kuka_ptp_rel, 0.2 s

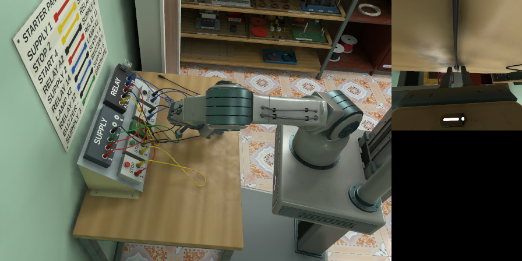R joints -36 65 -45 112 14 57 128, 379 -96 817, -61 -43 -67, 58 -81 0, 21. Torso joints 535. Base. Camera 366 653 1692, 9 -63 -77, -98 -20 6

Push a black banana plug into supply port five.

PTP_REL {A1 0.28, A2 0.65, A3 0.40, A4 -0.31, A5 0.32, A6 -0.33, A7 0.06}
